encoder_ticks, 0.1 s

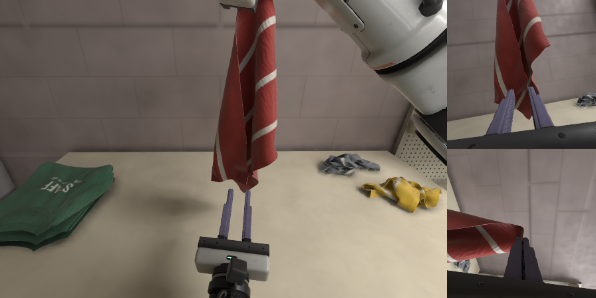R joints 109 1 -56 74 15 -101 -27, 638 -63 1433, 96 -25 -16, 12 -20 97, 2. L joints 24 7 -61 102 -69 -56 78, 561 -36 1028, 97 -14 22, -14 -99 0, 28. Torso joints 356. Base. Head 0 27. Camera 161 0 1355, 89 0 -45, 0 -100 0
3287,2064,1409,2889,2222,899,1742,2,2326,2133,1351,3213,1268,1409,2941,28,356,0,0,2048,2048,2355

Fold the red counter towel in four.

3287,2064,1409,2890,2222,899,1743,4,2341,2084,1353,3151,1231,1388,2955,28,356,0,0,2048,2048,2355
